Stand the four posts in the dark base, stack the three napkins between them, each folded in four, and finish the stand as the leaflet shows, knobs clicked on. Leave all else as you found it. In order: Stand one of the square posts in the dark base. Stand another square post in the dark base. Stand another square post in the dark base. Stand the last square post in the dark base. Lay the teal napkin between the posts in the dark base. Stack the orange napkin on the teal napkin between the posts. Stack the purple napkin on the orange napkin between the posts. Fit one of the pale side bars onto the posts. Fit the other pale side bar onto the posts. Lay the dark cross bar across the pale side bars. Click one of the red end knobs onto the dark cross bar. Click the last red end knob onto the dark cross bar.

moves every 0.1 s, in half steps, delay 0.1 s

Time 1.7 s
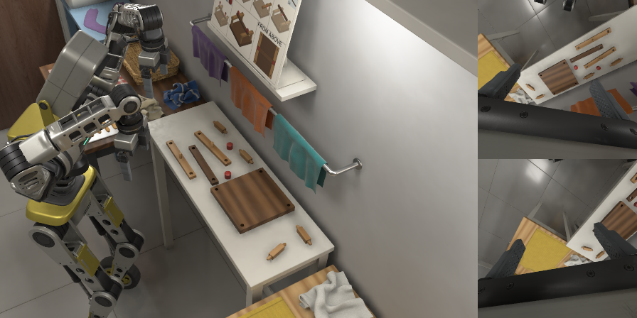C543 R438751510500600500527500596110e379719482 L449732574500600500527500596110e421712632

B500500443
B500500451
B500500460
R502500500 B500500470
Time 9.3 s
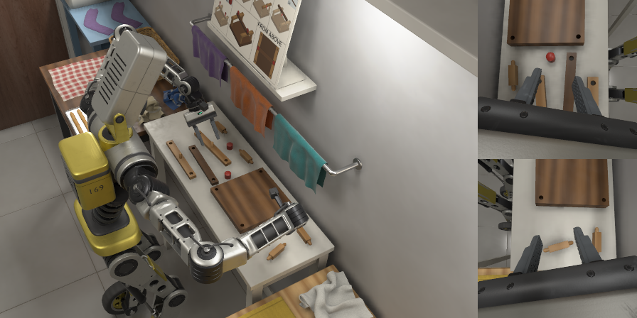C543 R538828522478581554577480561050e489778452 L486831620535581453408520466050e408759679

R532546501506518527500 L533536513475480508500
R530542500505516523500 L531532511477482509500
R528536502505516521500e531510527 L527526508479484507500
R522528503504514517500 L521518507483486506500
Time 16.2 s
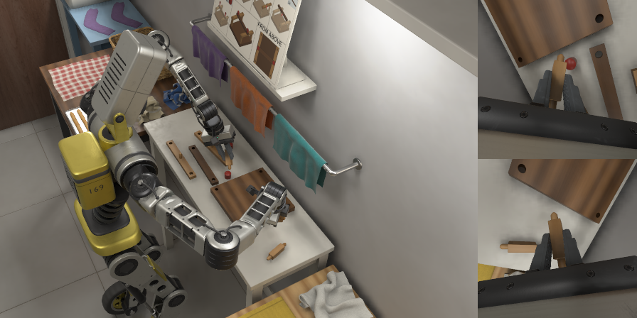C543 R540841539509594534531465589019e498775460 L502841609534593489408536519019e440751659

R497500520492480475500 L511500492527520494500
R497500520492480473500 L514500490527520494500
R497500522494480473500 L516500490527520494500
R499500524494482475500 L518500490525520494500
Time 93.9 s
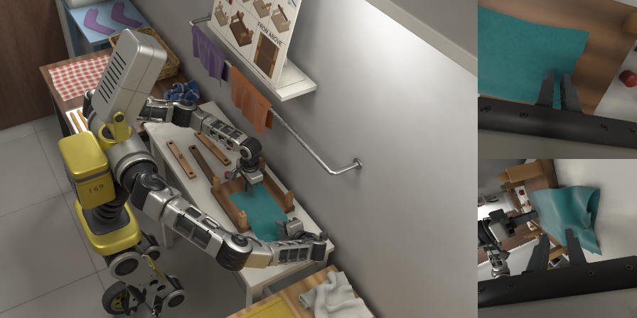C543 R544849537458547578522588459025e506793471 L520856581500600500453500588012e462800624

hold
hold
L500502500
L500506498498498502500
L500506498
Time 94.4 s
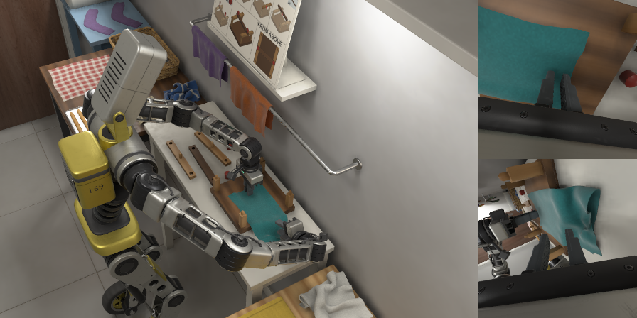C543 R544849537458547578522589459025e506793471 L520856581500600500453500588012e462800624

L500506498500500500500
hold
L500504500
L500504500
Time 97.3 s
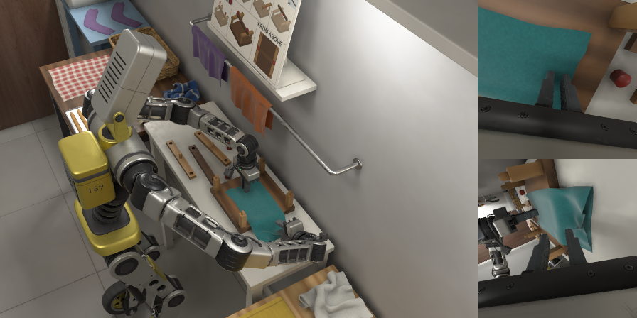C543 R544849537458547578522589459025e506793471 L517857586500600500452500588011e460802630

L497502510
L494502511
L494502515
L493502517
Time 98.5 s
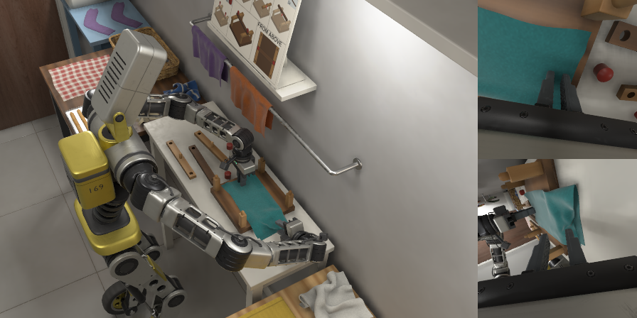C543 R544849537458547578522589459025e506793471 L514857594500600500453500588011e456803639

L494502513
L496500512
L497500510
L497502506
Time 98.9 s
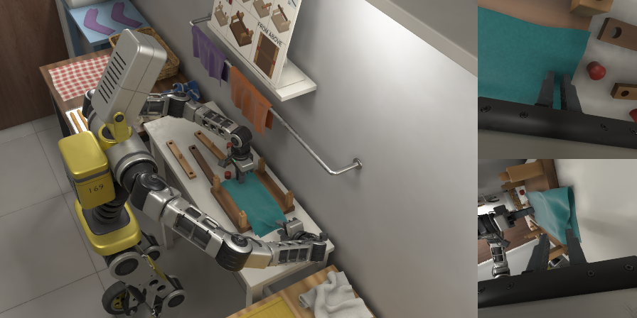C543 R544849537458547578522589459025e506793471 L512857597500600500453500588012e455803641

hold
L500500502
hold
hold
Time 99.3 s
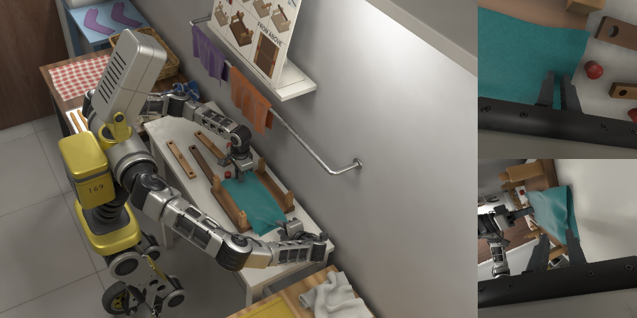C543 R544849537458547578522589459025e506793471 L512857598500600500453500588012e455803642

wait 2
L498502502
L497502506502498498500
L497502508
L495502509500500500500
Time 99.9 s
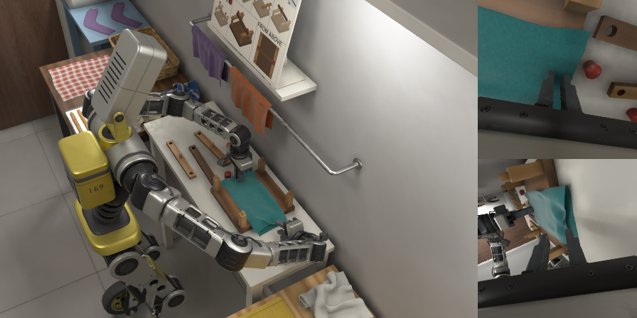C543 R544849537458547578522589459025e506793471 L512857599501600501453500588012e454803643

L494502511
L494502511
L495502509
L495502509
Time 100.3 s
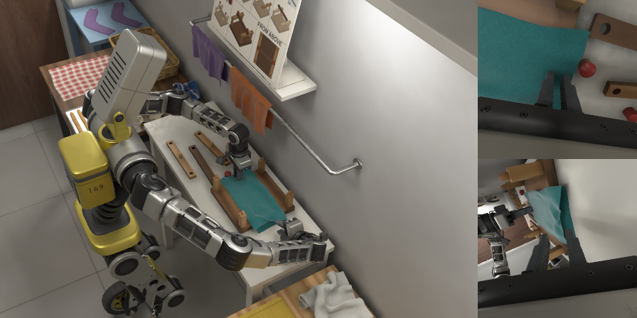C543 R544849537458547578522589459025e506793471 L511858601501600500453500588012e453804645

L495502507
L497502506
hold
hold
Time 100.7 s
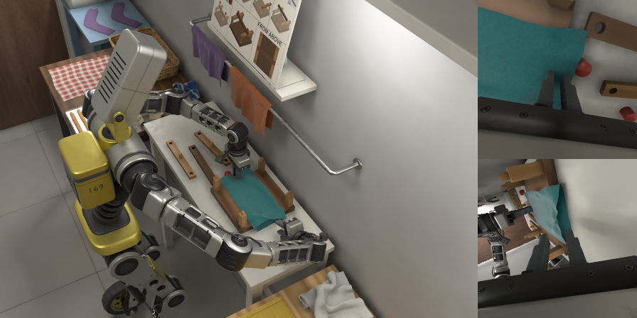C543 R544849537458547578522589459025e506793471 L510858602501600500453500588012e452804646

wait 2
L498502502
L497502506500500502500
L495502507
L495502507e497494508
L497502508
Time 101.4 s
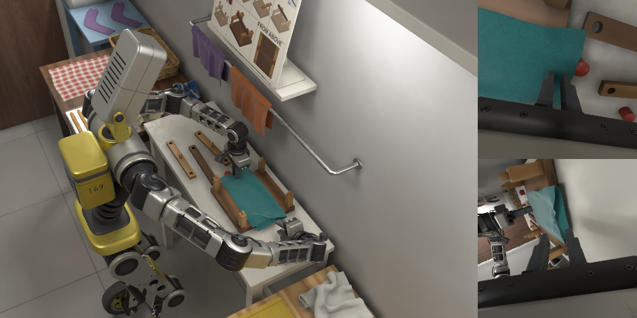C543 R544849537458547578522589459025e506793471 L509858603500600500453500588012e452804647

L499502508
hold
hold
hold
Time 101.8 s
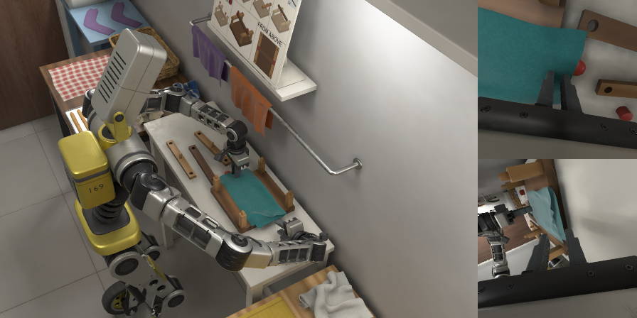C543 R544849537458547578522589459025e506793471 L509858605500600500453500588012e451803648

hold
R499504506
R496510514498500498500
R495518523496500497500
R492522527494500497500
R490524527492500497500
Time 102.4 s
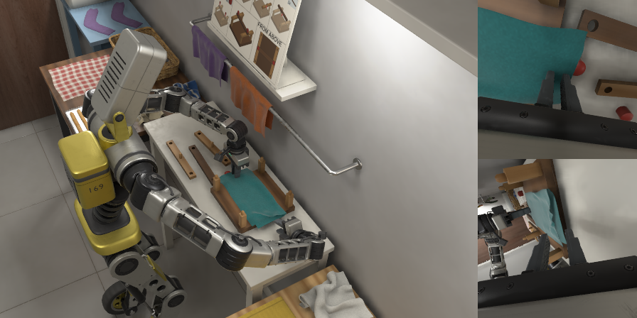C543 R543851540459548577523588458025e506793472 L509858605500600500453500588012e451803648

R490522527492500497500
R490520525
R491518521498500498500
R491514517
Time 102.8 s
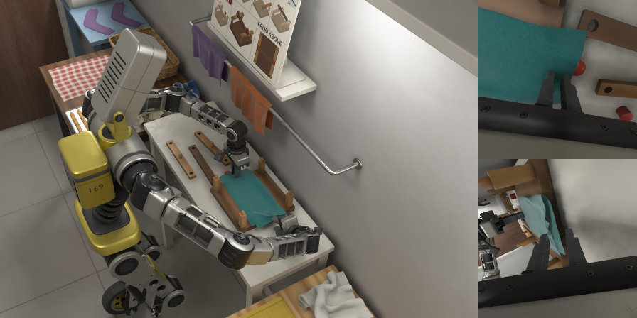C543 R541856546459552575524585454025e507794473 L509858605500600500453500588012e451803648

R491510517
R491506519
R489502521
R489500521
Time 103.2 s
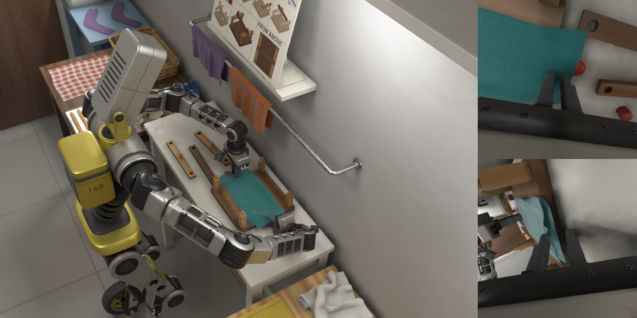C543 R539858550460553575525585454025e507795474 L509858605500600500453500588012e451803648

R490498517
R494496511
R497492506502500502500
R499488504506500503500
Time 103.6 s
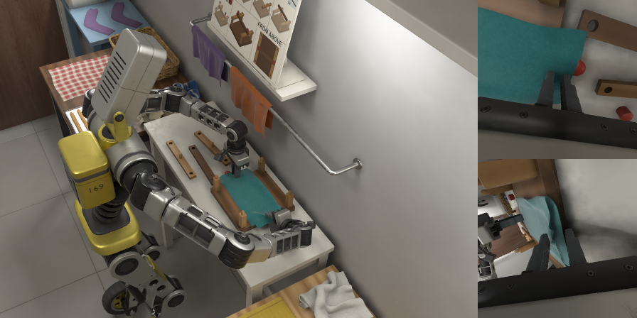C543 R537858553460553575525585454025e508795474 L509858605500600500453500588012e451803648

R500482502506500503500
R500482500506500503500
R500484502506500503500
R500490502
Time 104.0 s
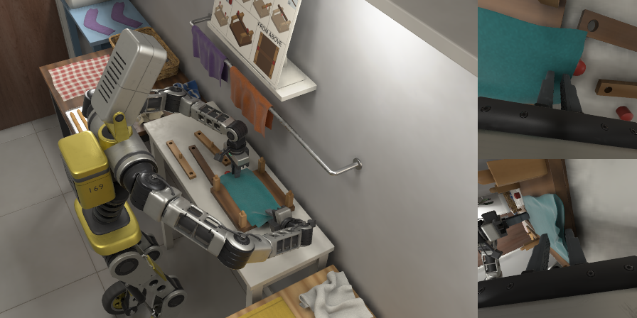C543 R537854554459549577523587457025e507795474 L509858605500600500453500588012e451803648

R500492500502500502500
R500496500
hold
hold
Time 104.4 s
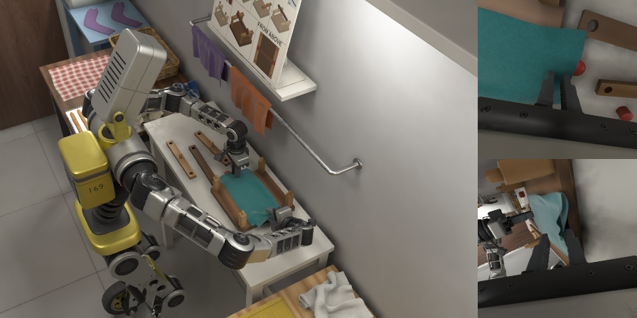C543 R537853554458547578522588458025e507795474 L509858605500600500453500588012e451803648

R500500502
R497500504
R495500507502500500500
R495500509
R495500509
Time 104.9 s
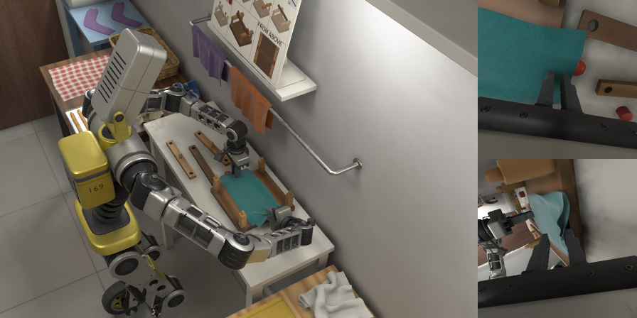C543 R536853555458547578522588459025e507795474 L509858605500600500453500588012e451803648

R495500509502500500500
R497502510
R497502510
R497500508
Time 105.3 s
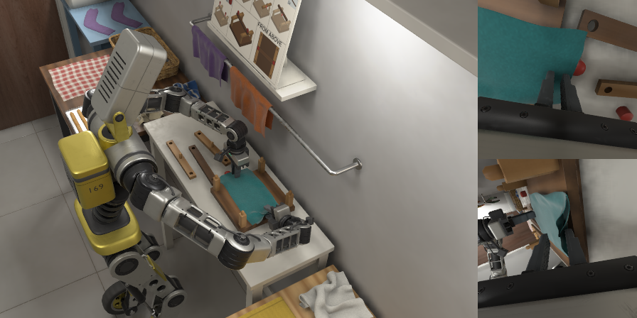C543 R535853557458546579522589460025e507796474 L509858605500600500453500588012e451803648

R497500506
hold
R500500500
hold
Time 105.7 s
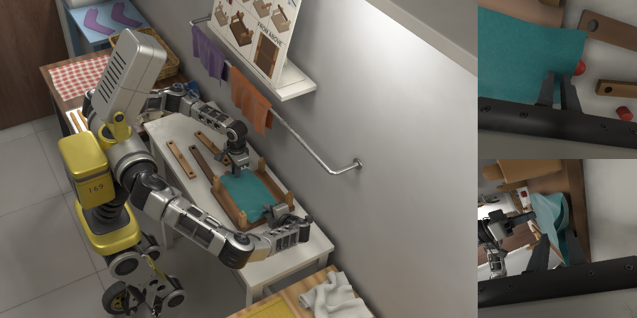C543 R535853558458546579522589460025e507796474 L509858605500600500453500588012e451803648

hold
R500500500498500498500
R500502500493500495500
R500502500487500494500
R500502502483498491500
R500504502481500489500
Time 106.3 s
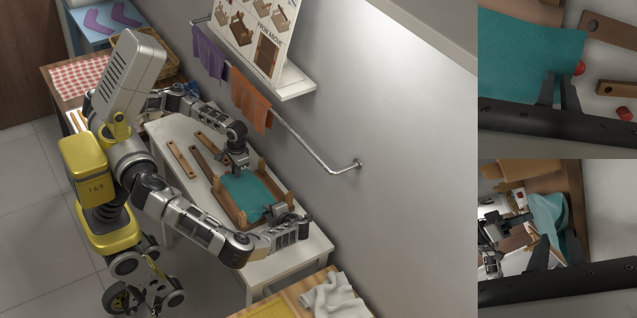C543 R535853558459551576524586455025e507794474 L509858605500600500453500588012e451803648

R500504502479500489500
R500504502477500489500
R500504502477500489500
R500504500477500489500
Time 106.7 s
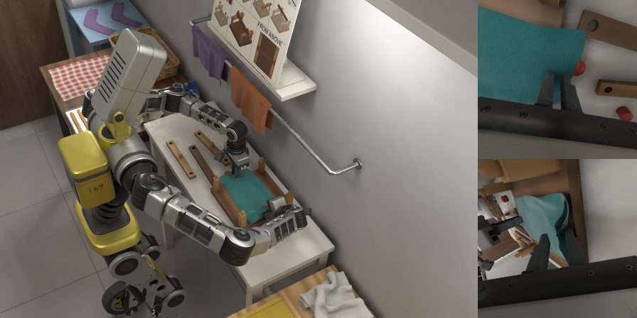C543 R535854558464565567531576443025e508790474 L509858605500600500453500588012e451803648

R498504500477500489500
R500506502478500487500e509476509
R500506502480500487500
R500506502479500489500
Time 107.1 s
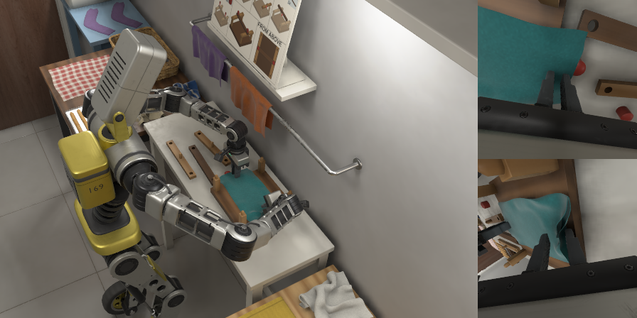C543 R534854559471579554537562431025e510786475 L509858604500600500453500588012e451803648

R500504502477500489500
R500504500477500489500
R500504502477500489500
R500504502477500489500
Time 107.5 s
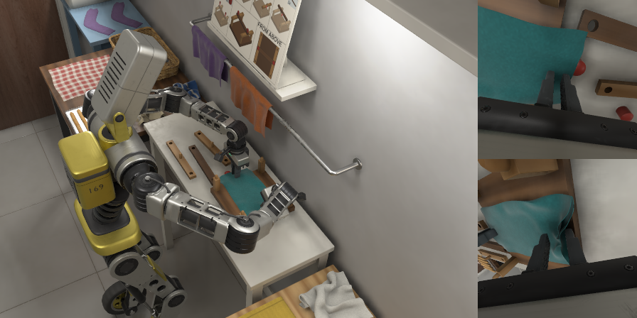C543 R534855559478589540542546422025e512782478 L509858605500600500453500588012e451803648

R500504502479500489500
R498504500479500489500
R500504502478498487500
R500504502479498489500
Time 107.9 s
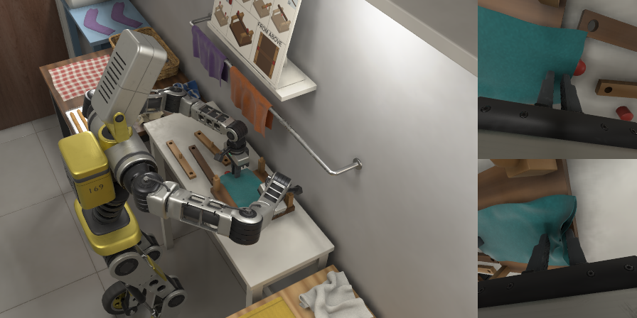C543 R534856559486596525545529416025e514779483 L509858604500600500453500588012e451803648

R500504502481500491500
R500504500487500492500
R500502500491500495500
R500500500494500497500
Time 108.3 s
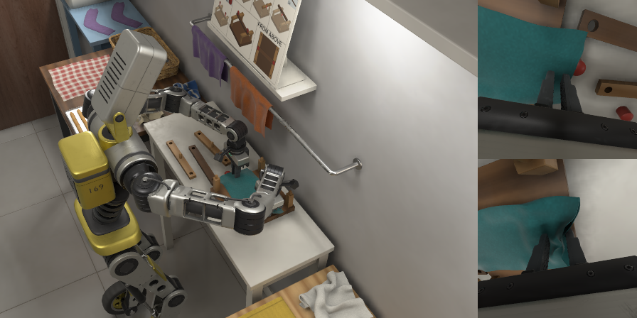C543 R534857559493599512547514413025e516777489 L509858605500600500453500588012e451803648

hold
hold
hold
R500502498500500500491
R503502496
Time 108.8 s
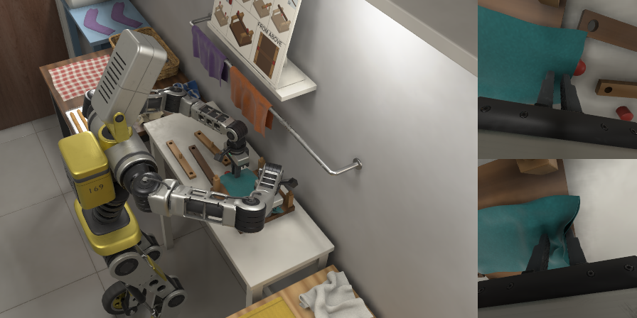C543 R534857559495599509548511413025e517777490 L509858604500600500453500588012e451803648

R503502496500500500491
R503500496500500500492
R503500496500500500495
R500500498500500500497
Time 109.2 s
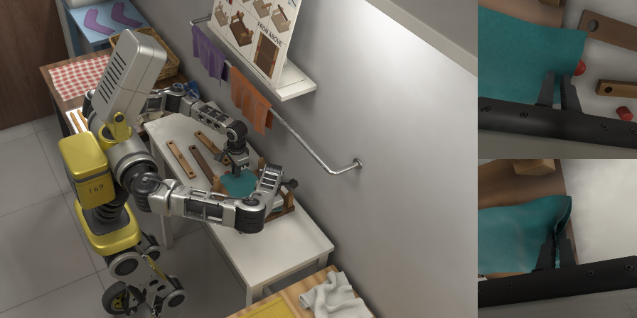C543 R534857558495599509548511413007e516777489 L509858605500600500453500588012e451803648

hold
R500500500500500500497
hold
hold
